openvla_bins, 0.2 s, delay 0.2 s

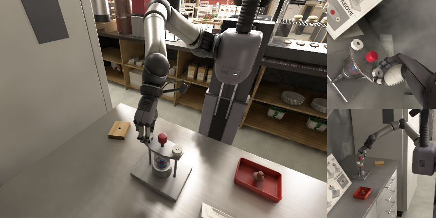R -43 78 483, -2 80 59, -33 55 -76, 21, tips 11 22 105, 20 56 105, 5 56 106, -8 36 47. Base. Camera 510, 2 -80 -59

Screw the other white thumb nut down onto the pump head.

128 128 128 127 165 155 19 128 128 128 128 128 128 128 128 128 128 128 128 128 128 128
